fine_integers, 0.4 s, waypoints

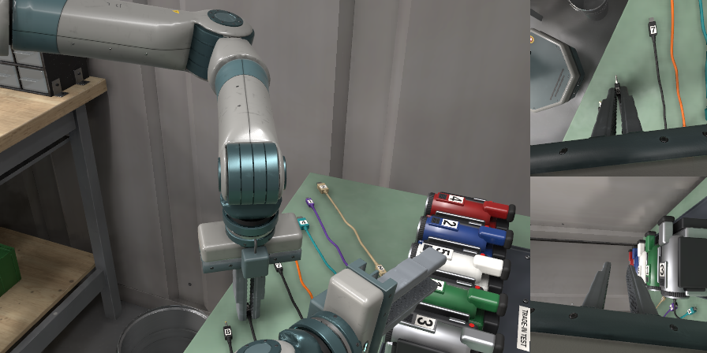R 795 242 178, 39 92 -8, -10 -4 -99, 28. L 556 262 17, -10 14 -98, 82 58 0, 8. Camera 824 -300 610, -34 79 -51, 92 39 -1
79478,24190,17780,-16076,3888,-2447,2798,55558,26170,1681,-13729,-26470,-1150,798

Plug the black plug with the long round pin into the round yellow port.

79477,24189,17780,-16070,3888,-2444,2798,56057,26390,7029,-14686,-26306,-1283,0
